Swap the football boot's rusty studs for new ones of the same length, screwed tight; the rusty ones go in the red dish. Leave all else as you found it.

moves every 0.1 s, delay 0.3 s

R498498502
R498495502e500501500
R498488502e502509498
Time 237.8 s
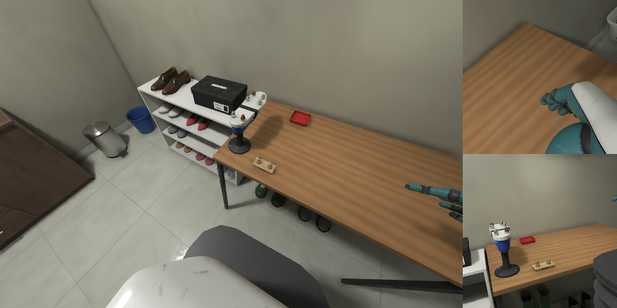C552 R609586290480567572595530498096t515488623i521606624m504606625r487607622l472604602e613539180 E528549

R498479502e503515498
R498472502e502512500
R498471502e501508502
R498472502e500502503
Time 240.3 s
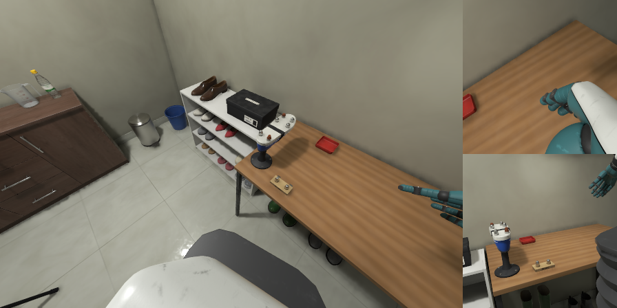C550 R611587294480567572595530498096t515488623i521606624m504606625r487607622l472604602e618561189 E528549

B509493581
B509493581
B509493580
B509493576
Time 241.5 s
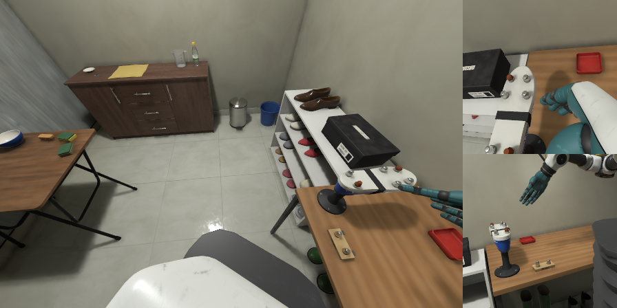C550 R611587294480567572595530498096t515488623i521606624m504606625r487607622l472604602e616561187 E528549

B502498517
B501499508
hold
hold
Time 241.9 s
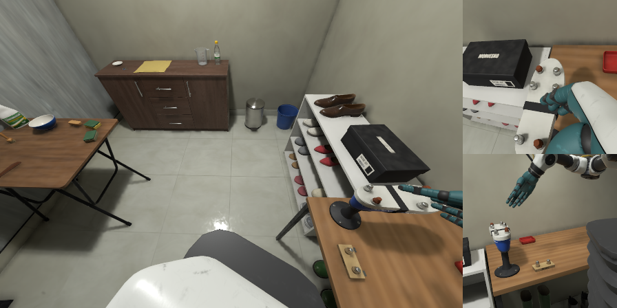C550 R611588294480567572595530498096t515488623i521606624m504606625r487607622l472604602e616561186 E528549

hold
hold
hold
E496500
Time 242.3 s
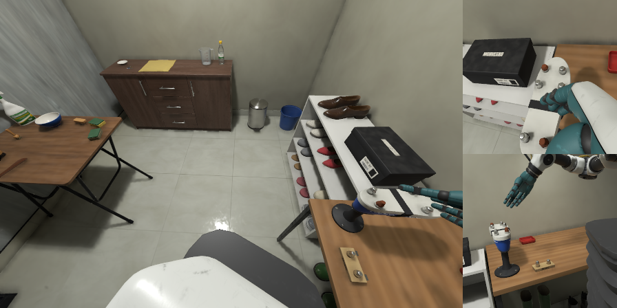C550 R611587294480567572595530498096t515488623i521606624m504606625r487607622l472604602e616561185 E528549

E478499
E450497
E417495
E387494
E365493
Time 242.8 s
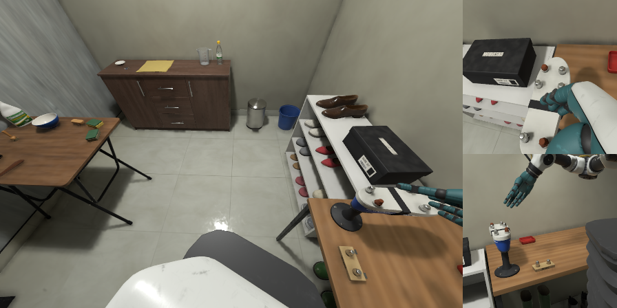C550 R610587297478567571595530501096t515488623i521606624m504606625r487607622l472604602e617561188 E527549

E351492
E348492
E355492
E374493
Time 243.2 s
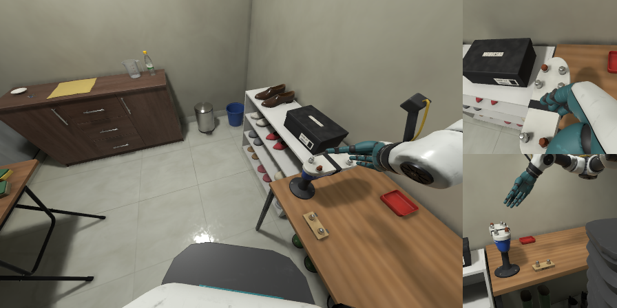C548 R564588343446567551583530547096t515488623i521606624m504606625r487607622l472604602e623561251 E498547

E401495
E435497
hold
hold
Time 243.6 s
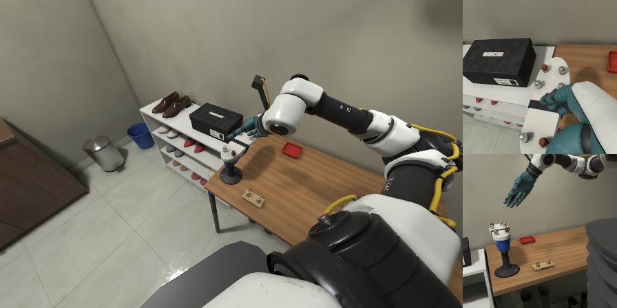C546 R489588361426567511541530586096t515488623i521606624m504606625r487607622l472604602e590562319 E463545

hold
hold
hold
hold
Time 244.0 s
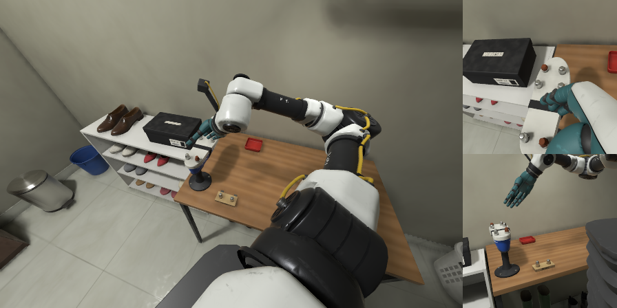C546 R468589357426567499526530592096t515488623i521606624m504606625r487607622l472604602e574562333 E453545

hold
Rm500498500
Ri498500500m500481499r500489501l500498501
Ri496500500m500456485r500458494l502476507
Ri495500500m502444462r502436467l506446496
Rm502458456r503448447l507438468
Ri498500500m502481468r502475456l504461454
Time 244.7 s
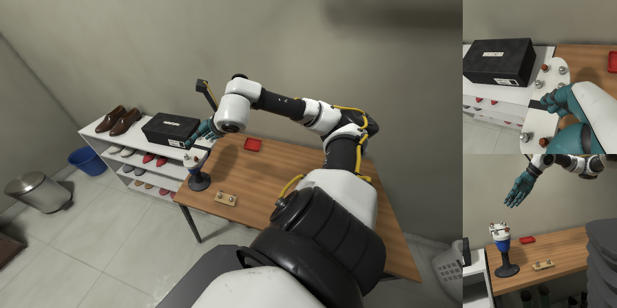C546 R467589357426567499526530592096t515488623i520606624m504595625r487600622l472603603e574562333 E453545

Rl502488463
Rm500499494l500501483
Rt500501500i500499500m500500495r500501495l501501494
R492498501495501504500t500512501i500489501
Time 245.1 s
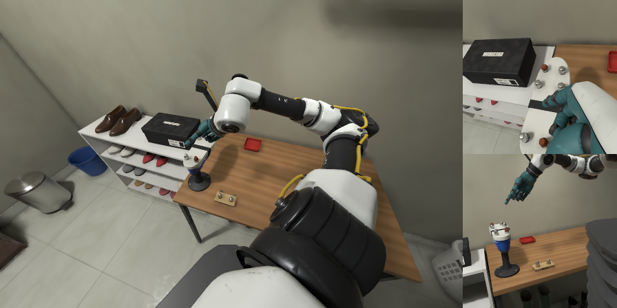C546 R467589357426567499526530592071t515488623i516604624m506544580r490539572l478538570e574562333 E453545

R483498503488503511500t500514501i500488501
R474498507480504519500t500515501i500485501
R469498510476505523500t500513500i500486500
R469498511474506525500t500513500i500487500
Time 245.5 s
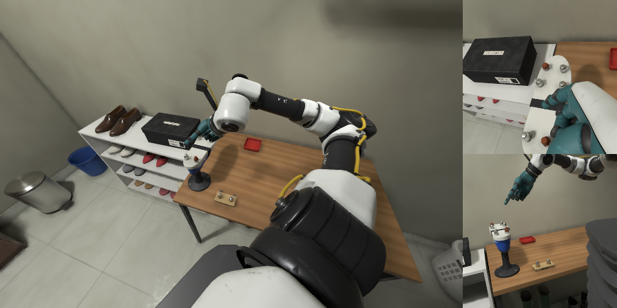C546 R466588358423564497526535590061t515494624i516598625m506544574r490540567l479539560e573563334 E453545

R470498509474506525500t500513500i500488500
R472498508473506526500t500512500i500488500
R474497507473506526500t500510500i500488500
R478497507474507527500t500509500i499495500
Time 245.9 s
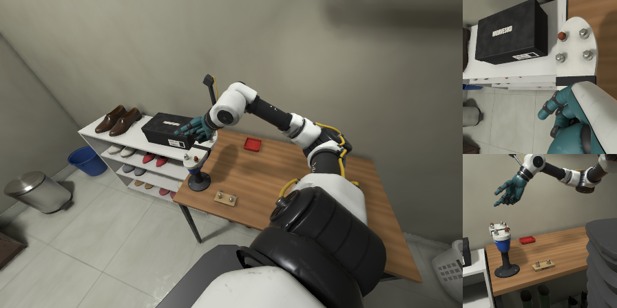C546 R454587361407534487515569571036t515511624i516581625m506543574r490540567l479539560e568578334 E453545

R481496506474507526500t500507500i499496500
R485495504474508526500t500503500i500497500
R489494503475509526500t500500499i500498500
R493495503475510526500t500508498i501490498m500500499r500500498l500500499
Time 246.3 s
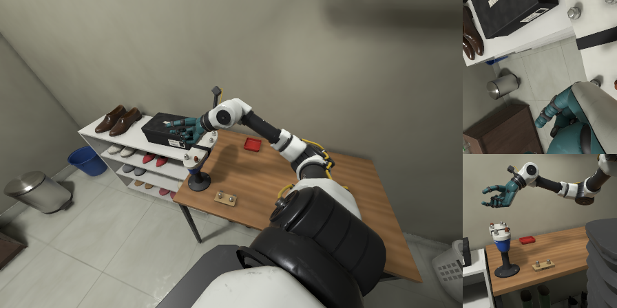C546 R444585364401494490491591540018t515523624i515570625m506543574r490540567l479539560e561592331 E453545

R497496503475510526500t500501500i500498500m500500501r500500499l500499500
R500497502475510526500t501508499i501492498m500500499r500500498l500500499
R503498501475511525500t500497501i499502501m500500501r500500501l500500501
R507499500475511525500i499503501
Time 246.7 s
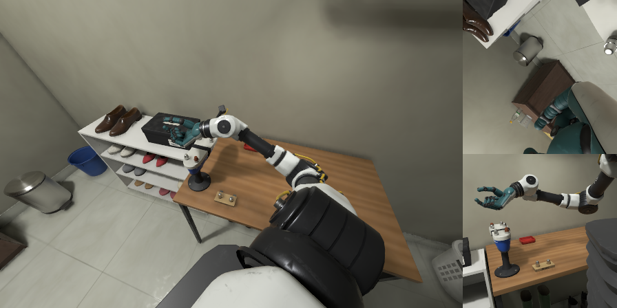C546 R441582368411456514456590507009t515530623i516563625m506543573r490540565l479539559e558606323 E453545

R510500499475512525500i499505501
R513502499475513525500
R515502499475513524500
R517503500475513524500
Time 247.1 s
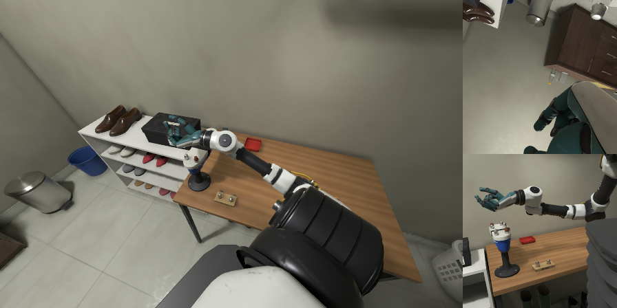C546 R444581370431440541431572489012t515528624i515565626m506543574r490540566l479539560e557613315 E453545

R518503501475513525500
R519504502475514525500
R519504503476514525500
R518505504476514525500
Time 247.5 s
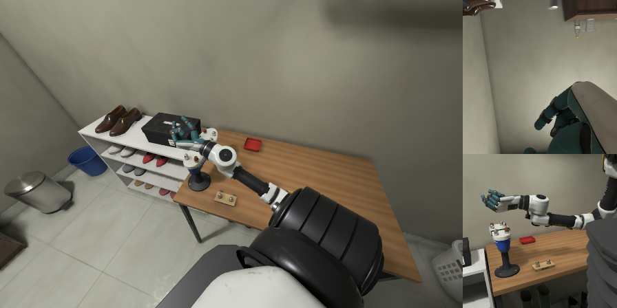C546 R452583372462442572410539483013t515527624i515566625m506543574r490540566l478539560e555623303 E453545

R517505505476513525500
R516505507476513526500
R514505508477513526500
R513505508478514526500
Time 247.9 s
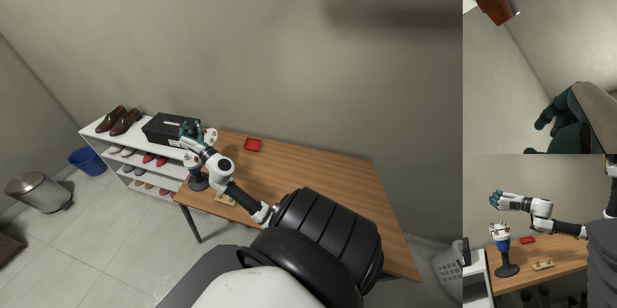C546 R463587375498467594400497497013t515527624i515567625m506543574r490540566l478539560e544633286 E453545

R511505509477514527500
R509505509477514526500
R507505508477515526500
R504505506477515525500
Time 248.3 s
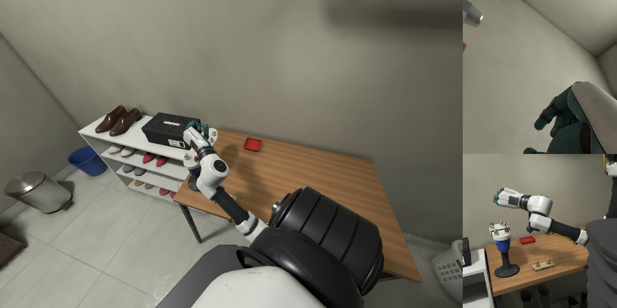C546 R469591379519498598407468517013t515527624i515567625m506543574r490540566l478539560e534635280 E453545

R501505504477515525500
R499506501476514524500
R497506497475514524500
R494507493473514523500
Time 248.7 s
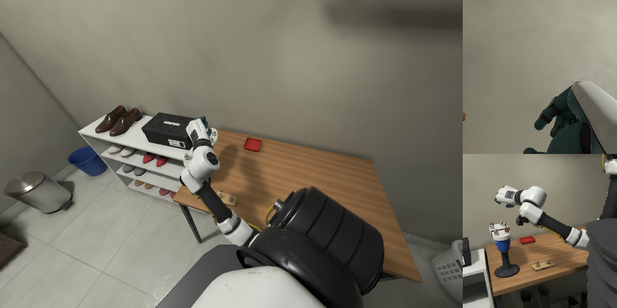C546 R472596382532542585432447552013t515527624i515567625m506543574r490540566l478539560e513635281 E453545

R492507488473513522500
R491509483472513521500
R490511478471513521500
R489513475471512519500
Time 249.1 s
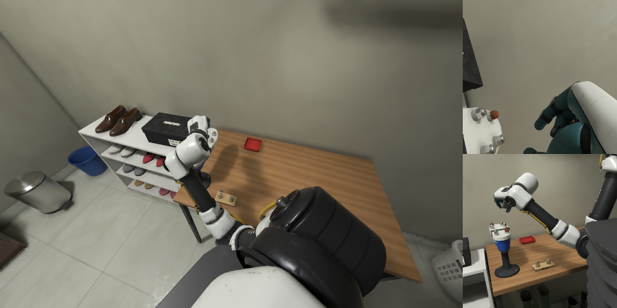C546 R471601379527574561458452577013t515527624i515567625m506543574r490540566l478539560e502632285 E453545

R488515474472511516500
R488515476476510512500
R490513481481508509500
R493509487488505506500
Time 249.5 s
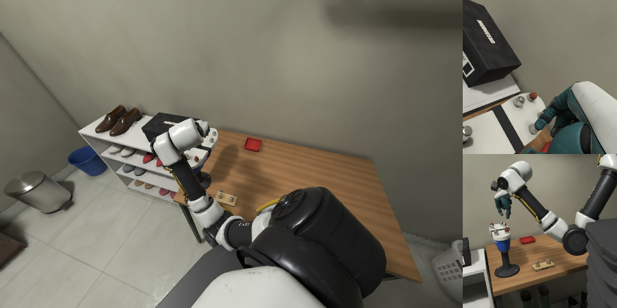C546 R465608368508598519485482597013t515527624i515567625m506543574r490540566l478539560e491625292 E453545

R498503493494502502500
hold
R500498499500500500500
hold
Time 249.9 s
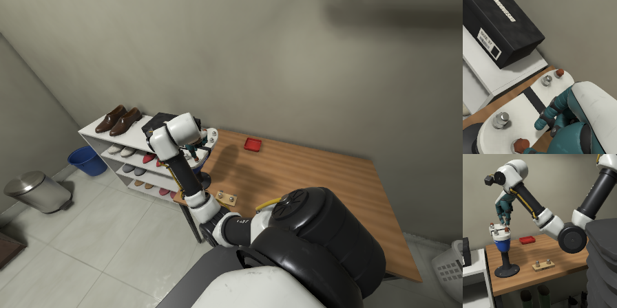C546 R462613362500600501494499600013t515527624i515567625m506543574r490540566l478539560e490624293 E453545

hold
hold
hold
R500497498
R500497497
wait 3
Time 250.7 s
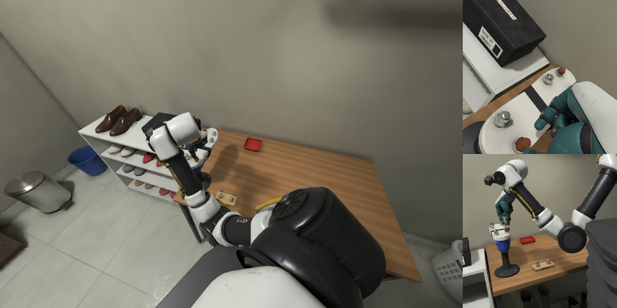C546 R462613362500600500494500600013t515527624i515567625m506543574r490540566l478539560e490624294 E453545

R501508498
R501517498
R502520498
R501516498
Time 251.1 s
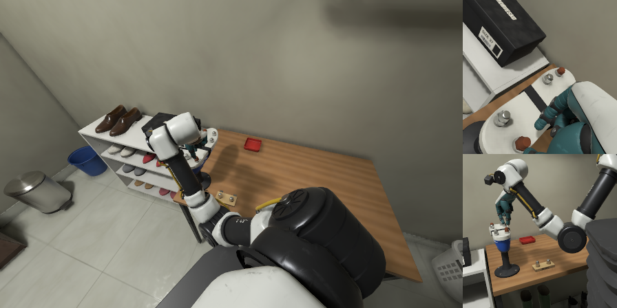C546 R462613362500600500494500600013t515527624i515567625m506543574r490540566l478539560e490624294 E453545

R500509498
R499503499
hold
Rt500505500i500496500
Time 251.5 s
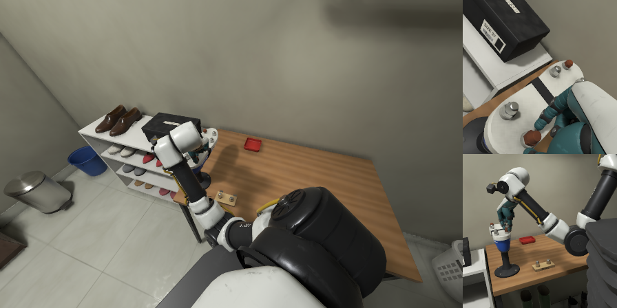C546 R463620362500600500494500600013t515527624i515567625m506543574r490540566l478539560e494627290 E453545

hold
Rt500505500i500495500
Rt500504500i501495500
Rt500504500i501495500
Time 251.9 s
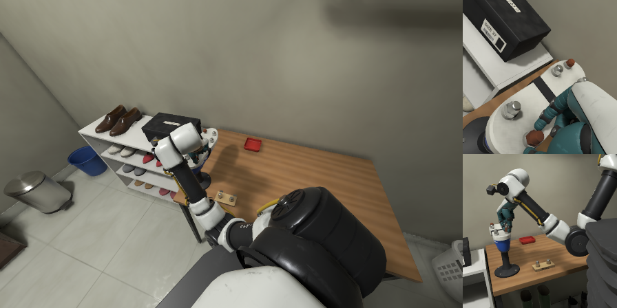C546 R463621362500600500494500600010t515529624i515565625m506543574r490540566l478539560e494627290 E453545

Rt500504499i500495499
Rt501515495i502484494m500500497r500500498l500500498
Rt503526489i505474488r500500497l501500497
Rt504529487i506471486m500500497
Rt504530487i506471486m500500497r500500497l501501497
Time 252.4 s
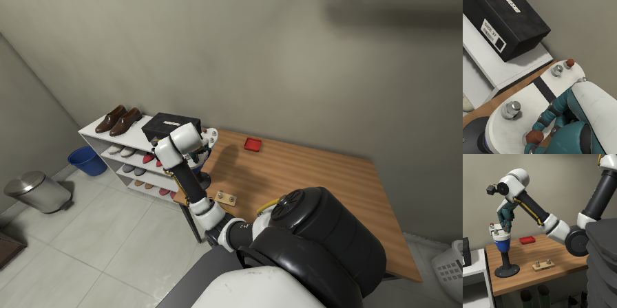C546 R463621362500600500494500600004t515533624i516560625m506543573r490540565l478539559e494627290 E453545

Rm500500497r500500497
Rm500500497l500500498
Rm500500497r500500497l500500498
hold
R500498498500492500500m500500497r500501497l500501498
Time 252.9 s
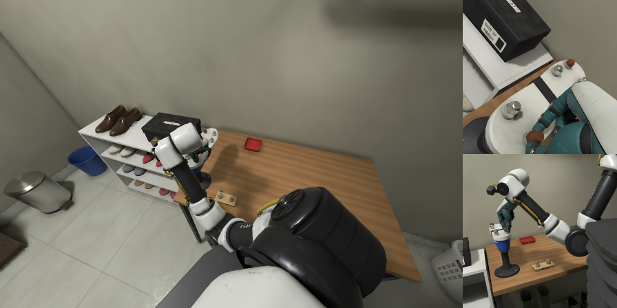C546 R463621362500600500494500600003t515534624i516560625m506544570r490540562l479540556e494627290 E453545

R500498499500477500500
R500498499500467500500m500500497r500501498l500501498
R500498499500466500500
R499498499500470500500
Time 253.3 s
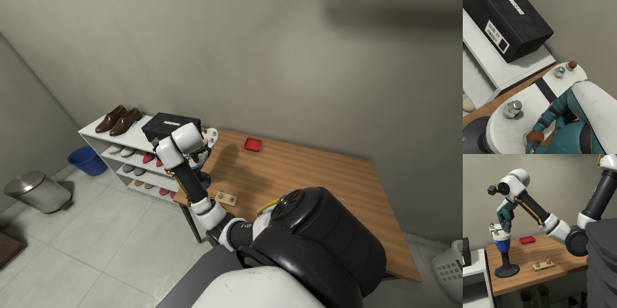C546 R463621362500600500486500599003t515534624i516560625m506544566r490540559l478541553e495628290 E453545

R498498499500475501500t498529487m500501498r500501499l500501499
R498498498500478501500
R497498498500479501500t494528487
R497498498500479501500r499501499
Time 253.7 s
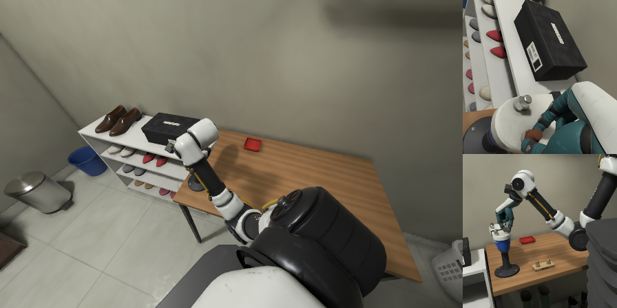C546 R463621362501600500446500584002t522535624i516559625m506544564r490541557l478541552e508629298 E453545

R497498497500479501500t492527488
R497498497499477501500
R497498497499474500500t491527487i506470485r500501500
R497498498499468500500
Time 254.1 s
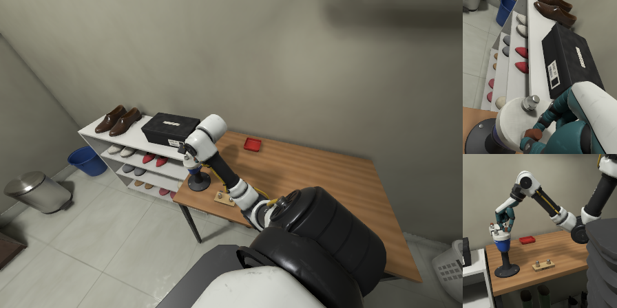C546 R463621362501600501424500565002t524536624i516560625m506545563r490542556l478542551e522627306 E453545

R498498499500462500500
R499498500500459501500
R499498500500458501500t504529488
R499498500499464501500t503515495i503485494
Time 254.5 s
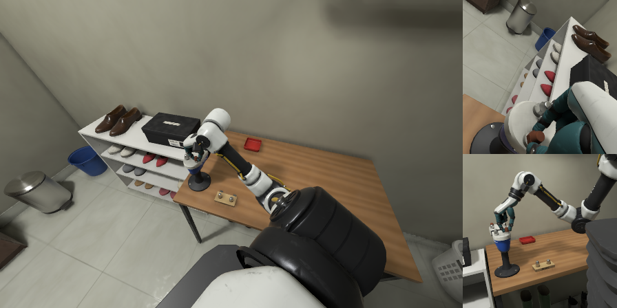C546 R462621362501600500403501525003t512534624i516559625m506545562r490543556l478542551e538618319 E453545

R499498500500476501500t501500500i499500500
R499498500500488500500t500498500i499502500
R499498500500495500500t500496500i499504500
Rt500494500i499506500m500500502r500499502l500499501
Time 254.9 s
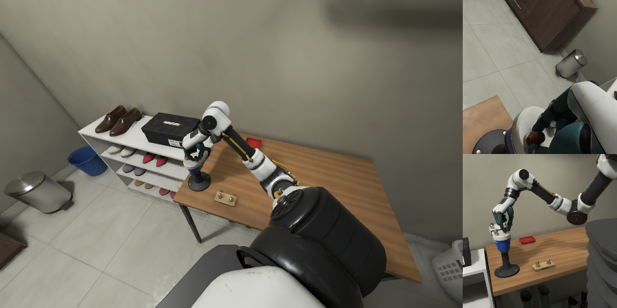C546 R462621361500600500402500479004t512533624i517559625m506545562r490543556l478542551e538612325 E453545

Rt502495500i500507500m500497504r500498504l501498504
Rt502497500i499504500m500499507r500499503l500499503
Rt502500500i500501500m500500504r500499506l501498505
Rm500500505l500500503
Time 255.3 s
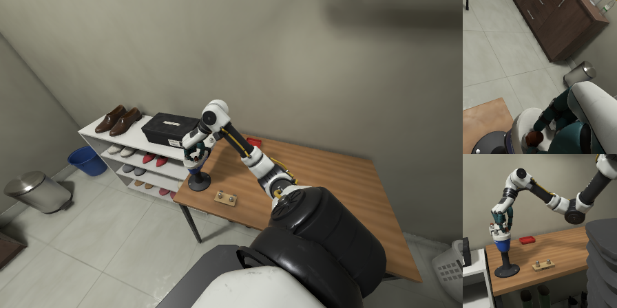C546 R462621362500600500404500472012t512528624i515565625m506545563r490542557l478542552e536611326 E453545

R500499498500504500500m500500502r500499505l500500503
R500499498500522500500m500500502r500500502l500500502
R500499498500540499500t501500500m500500502r500500502
R500498498500550500500
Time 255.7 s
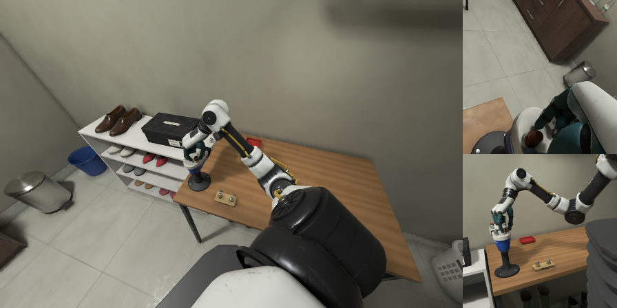C546 R462621362500600500403500474013t514527624i515567625m507543570r490540564l478540557e537611326 E453545

R500498498501551500500m500500502l501500501
R500498499501549500500m500500502
R499498499500546500500l501499501
R499499499500545499500m500501502
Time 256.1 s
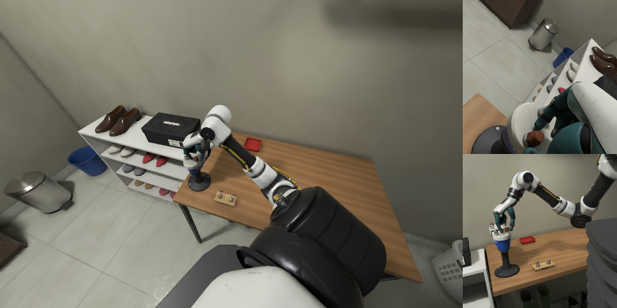C546 R462621362500600499403500525013t515527624i515567625m507543572r490540566l478540558e539616320 E453545

R500499498500544499500
R500499498500544499500
R500499498500548498500
R500499498500550498500t500502500i500497500
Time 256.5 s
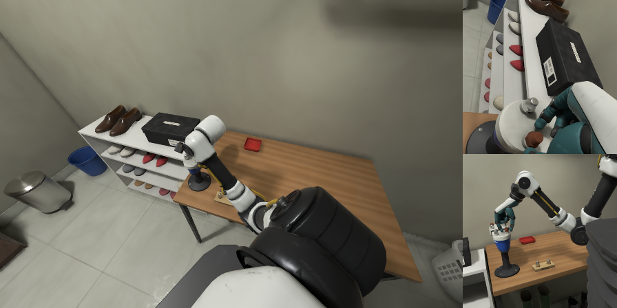C546 R462621362499600499438500578013t515527624i515567625m507543574r490540566l479539559e519627305 E453545

R499498497500540498500t500504500i500495500
R499498498501524499500
R500498499500508499500t500503500i500495500
R500498499500498499500t500503500
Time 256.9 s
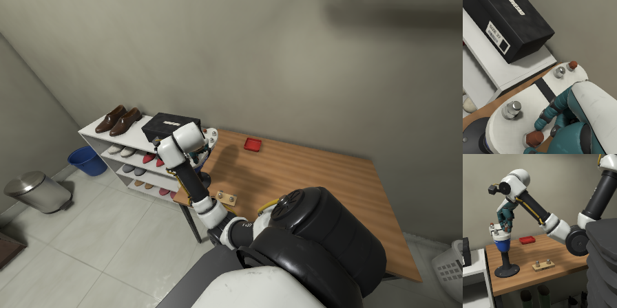C546 R463621362499600500498500600012t515528624i515566625m507544574r490540566l479539560e496628291 E453545

R500499499500480499500t500503500
R499499499500462500500t500503499i501496499m500500499
R500498499500452500500t501509497i502490496m500500497r500500497l500500498
R500498499500452500500t501514495i503485494
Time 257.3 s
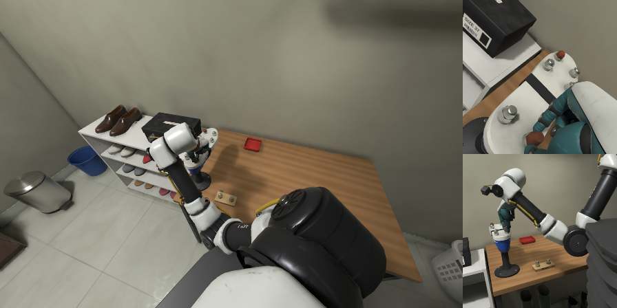C546 R462621362500600500501500600006t515531624i515561626m507544575r490540566l479539560e493627289 E453545

R500498499501454500500m500500497r500500497l501500497
R499498498500456501500t499515496i502487496m500500497r500500497l501501497
R499498498500456501500m500500497r500500497
R500498498499455501500m500500497r500500497l500500498
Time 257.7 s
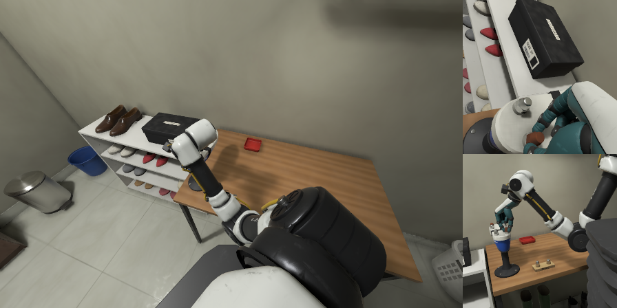C546 R462621362501600500448501585005t517532624i516559625m507544572r490540564l479539558e507629297 E453545

R500498498499453500500m500500497r500500497l500500498
R499498498499449500500
R499498499499446501500t499511496m500500497r500501497l500501498
R499498499499442501500t499510497i501488496
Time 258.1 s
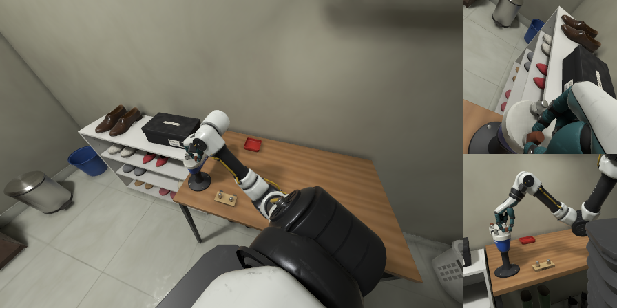C546 R462621362501600500408501540004t517533624i516560625m507544568r490540560l479539555e531622313 E453545

R499498499500451501500t500505498i501494498m500500499r500500499
R499498499500466501500t500499500i501500500m500500502r500499501l500499501
R500498499500497501500t500498500i500503500m500500502
R500498499500530500500t499497500i499505500r500500501
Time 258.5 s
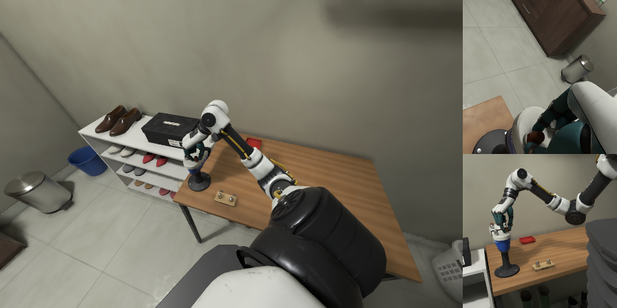C546 R462621361501600500405501468004t516533624i516560625m507544565r490541557l479540552e536612325 E453545

R501499499500551500500t499497500i499505500
R501498498500558500500i500504500r500500501
R500498498500556501500t499498500i500502500m500499503r500500503l501500502
R498498498500551501500m499499505r500500504
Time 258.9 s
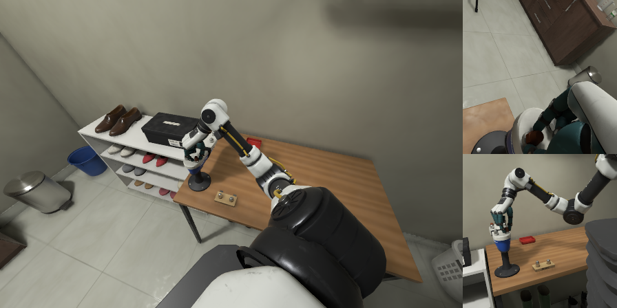C546 R462621362501600500403501476009t516529624i516563625m507544567r490540559l478539553e535611326 E453545

R498499499501547500500i499501500m499500505r500499503l500501504
R499499500500545499500r500500502l500500503
R500499499500544499500m500500502r500500502l500500504
R500499498500544499500m500500502l500500502
